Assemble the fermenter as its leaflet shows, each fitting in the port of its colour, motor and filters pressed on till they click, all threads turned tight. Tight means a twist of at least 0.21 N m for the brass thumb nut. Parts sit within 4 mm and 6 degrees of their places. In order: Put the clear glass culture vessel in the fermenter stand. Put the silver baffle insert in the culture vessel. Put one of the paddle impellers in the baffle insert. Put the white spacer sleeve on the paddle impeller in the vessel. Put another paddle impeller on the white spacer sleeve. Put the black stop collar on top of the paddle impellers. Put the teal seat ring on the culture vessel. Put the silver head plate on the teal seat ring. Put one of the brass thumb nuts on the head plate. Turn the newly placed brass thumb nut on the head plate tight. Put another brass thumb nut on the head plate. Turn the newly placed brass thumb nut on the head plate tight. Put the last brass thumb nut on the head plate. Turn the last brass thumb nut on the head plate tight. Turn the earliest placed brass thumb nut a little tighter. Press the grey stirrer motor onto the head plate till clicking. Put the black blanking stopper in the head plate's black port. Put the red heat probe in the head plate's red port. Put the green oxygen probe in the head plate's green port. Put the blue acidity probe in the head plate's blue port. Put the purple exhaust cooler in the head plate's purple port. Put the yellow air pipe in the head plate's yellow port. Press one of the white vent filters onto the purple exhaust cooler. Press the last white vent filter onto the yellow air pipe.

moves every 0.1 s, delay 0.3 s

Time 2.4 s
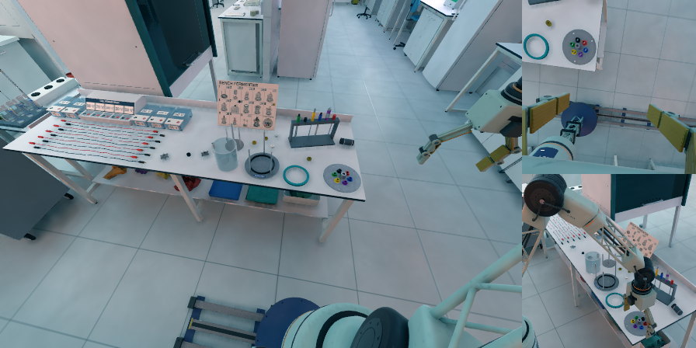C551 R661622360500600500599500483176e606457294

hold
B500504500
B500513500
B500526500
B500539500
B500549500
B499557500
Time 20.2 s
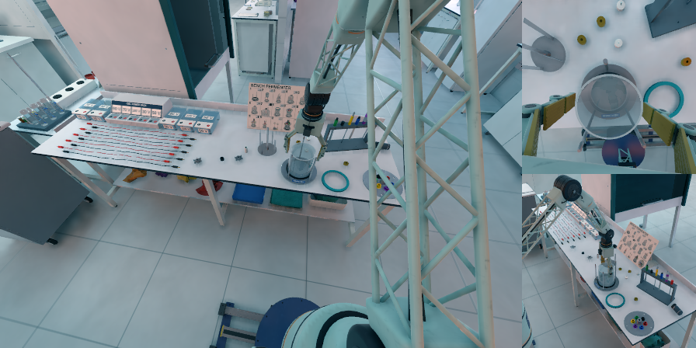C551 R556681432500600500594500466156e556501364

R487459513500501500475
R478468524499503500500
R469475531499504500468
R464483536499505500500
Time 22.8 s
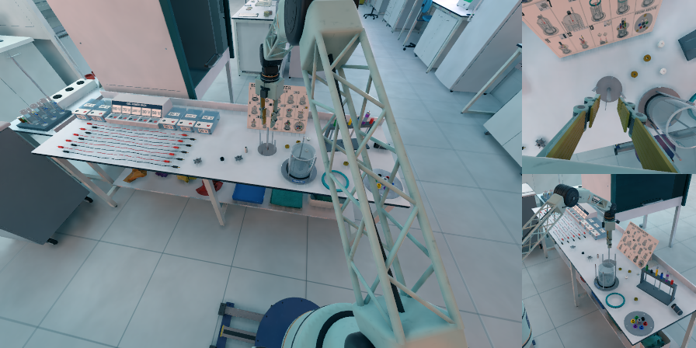C551 R510663478500600500585500448045e529523375

R500503500
R500508500
R500516500
R500523500
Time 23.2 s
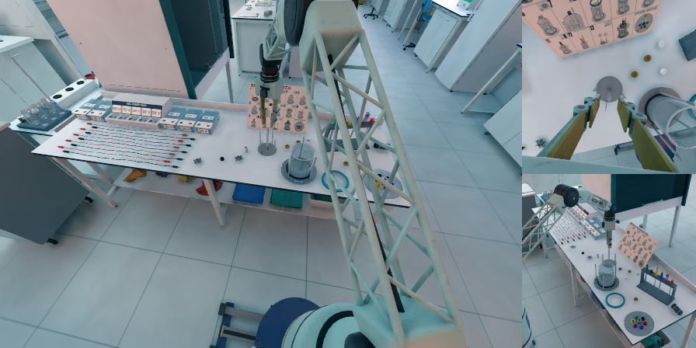C551 R509663478500600500585500448045e529523375

R500527499
R500525499
R500518500
R500511500
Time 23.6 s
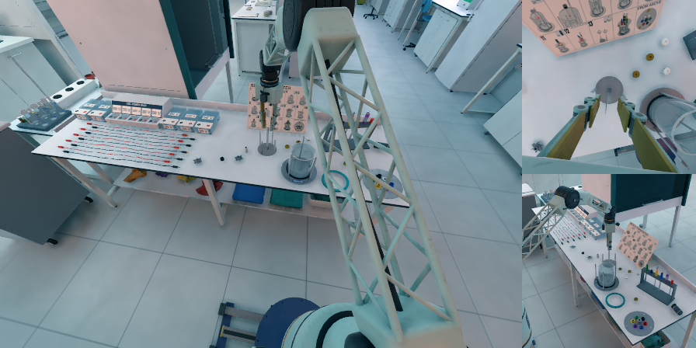C551 R509670478500600500585500448045e529526377

R500506500
R500501500
hold
R500499500500500499500
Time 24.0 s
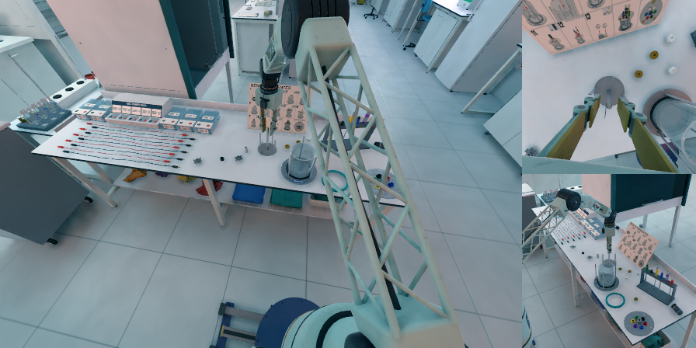C551 R509677478500600500585500448045e529531379

R500500500
hold
R500500500500500500460
R500499500500500500460
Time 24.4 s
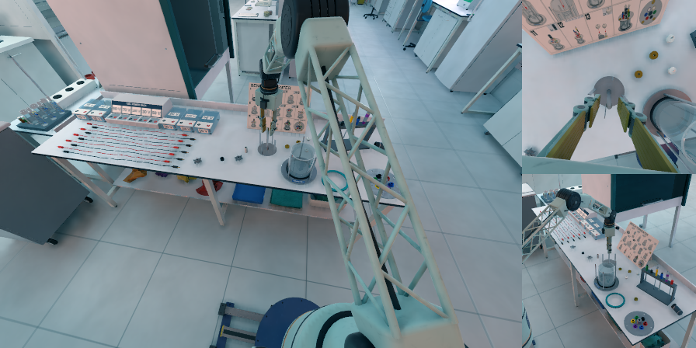C551 R509677478500600500585500448045e528531379

R500500500500500500460
R500500500500500500467
hold
hold
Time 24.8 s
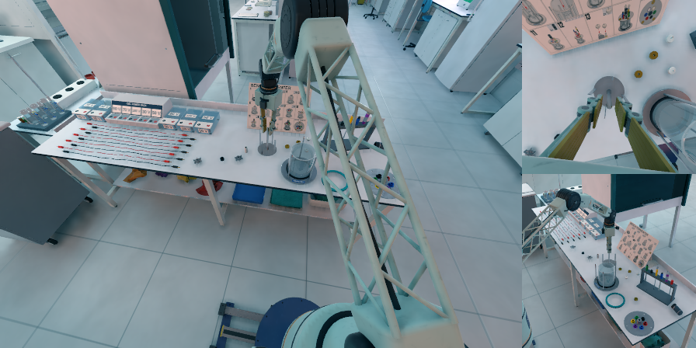C551 R509677478501600500585500448026e528531379

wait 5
R500499500
hold
hold
R500496500
R500491500
R500484500
R501477500
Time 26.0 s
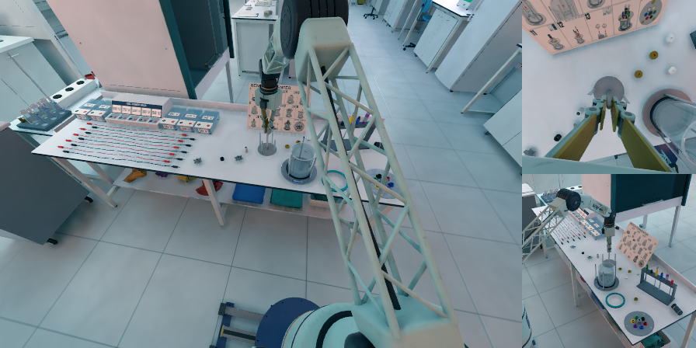C551 R509677478501600500585500448011e528531379

R501468499
R502461497500501500500
R505453495
R509450491499502500500
